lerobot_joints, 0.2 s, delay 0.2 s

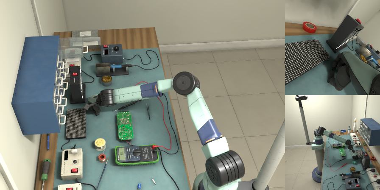R joints -108 -65 -126 72 -93 42 73, 552 -516 -4, 9 -2 -100, 46 -88 6, 6, tips 17 32 106, 18 62 108, 7 44 74, -10 41 66, -22 39 60. Camera 446 715 1372, -9 -69 -72, -99 11 2
{"j1.pos": -108.3, "j2.pos": -65.1, "j3.pos": -126.2, "j4.pos": 72.5, "j5.pos": -92.5, "j6.pos": 42.4, "j7.pos": 72.6, "grip.pos": 6, "thumb_x.pos": 17.2, "thumb_y.pos": 32.3, "thumb_z.pos": 105.7, "index_x.pos": 17.8, "index_y.pos": 62.0, "index_z.pos": 108.2, "middle_x.pos": 6.6, "middle_y.pos": 43.7, "middle_z.pos": 74.2, "ring_x.pos": -10.0, "ring_y.pos": 40.6, "ring_z.pos": 65.6, "little_x.pos": -21.6, "little_y.pos": 39.2, "little_z.pos": 59.8}

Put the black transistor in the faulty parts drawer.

{"j1.pos": -108.4, "j2.pos": -65.3, "j3.pos": -126.4, "j4.pos": 72.5, "j5.pos": -92.8, "j6.pos": 42.3, "j7.pos": 72.8, "grip.pos": 0, "thumb_x.pos": 17.2, "thumb_y.pos": 36.7, "thumb_z.pos": 106.8, "index_x.pos": 19.2, "index_y.pos": 53.8, "index_z.pos": 108.3, "middle_x.pos": 6.6, "middle_y.pos": 43.8, "middle_z.pos": 74.4, "ring_x.pos": -10.0, "ring_y.pos": 40.6, "ring_z.pos": 65.8, "little_x.pos": -21.3, "little_y.pos": 38.7, "little_z.pos": 60.1}
